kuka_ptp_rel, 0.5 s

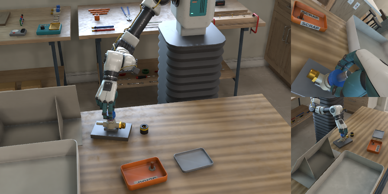R joints 18 39 93 24 -75 23, 513 -492 103, 1 -3 -100, 93 -37 2, 34, tips 15 22 124, 23 71 125, 5 71 125, -10 43 56, -22 42 51. Torso joints 386. Base. Camera 1709 -544 945, -83 14 -54, 17 99 0

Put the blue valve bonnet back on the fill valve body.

PTP_REL {A1 -0.45, A2 -1.06, A3 -1.20, A4 -0.96, A5 1.51, A6 -0.42}
GRIP(19.0)
